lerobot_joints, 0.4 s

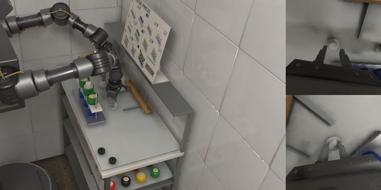R joints 103 10 -127 78 -59 20 24, 601 -147 38, 0 0 -100, -70 -72 0, 29. L joints 105 -4 -127 63 -61 30 -34, 624 60 75, 0 0 -100, -24 -97 0, 41. Torso joints 719. Base. Camera -50 -1458 1219, 43 67 -60, 88 -47 9
{"right_j1.pos": 103.2, "right_j2.pos": 9.8, "right_j3.pos": -126.5, "right_j4.pos": 77.9, "right_j5.pos": -58.6, "right_j6.pos": 19.7, "right_j7.pos": 23.7, "right_grip.pos": 26, "left_j1.pos": 104.7, "left_j2.pos": -4.1, "left_j3.pos": -127.4, "left_j4.pos": 62.6, "left_j5.pos": -60.9, "left_j6.pos": 30.0, "left_j7.pos": -34.4, "left_grip.pos": 37, "t1.pos": 719.5, "forward.pos": 0.0, "left.pos": 0.0, "turn_left.pos": 0.0}

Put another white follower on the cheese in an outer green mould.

{"right_j1.pos": 107.9, "right_j2.pos": 10.7, "right_j3.pos": -124.6, "right_j4.pos": 80.2, "right_j5.pos": -61.8, "right_j6.pos": 22.5, "right_j7.pos": 24.0, "right_grip.pos": 22, "left_j1.pos": 104.8, "left_j2.pos": -4.0, "left_j3.pos": -127.4, "left_j4.pos": 62.8, "left_j5.pos": -60.9, "left_j6.pos": 29.9, "left_j7.pos": -34.3, "left_grip.pos": 37, "t1.pos": 719.6, "forward.pos": 0.0, "left.pos": 0.0, "turn_left.pos": 0.0}
